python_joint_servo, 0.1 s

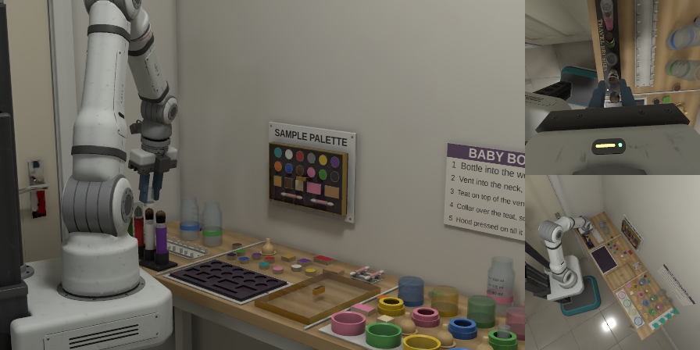R joints -51 13 126 17 36 -70, 299 353 169, -6 20 -98, 96 29 0, 25. Torso joints 527. Base. Camera -371 -1378 613, 48 85 -21, 87 -50 0
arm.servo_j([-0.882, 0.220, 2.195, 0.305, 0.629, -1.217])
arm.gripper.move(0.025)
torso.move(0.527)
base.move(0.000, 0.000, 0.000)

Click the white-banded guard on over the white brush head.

arm.servo_j([-0.883, 0.227, 2.197, 0.308, 0.620, -1.220])
arm.gripper.move(0.019)
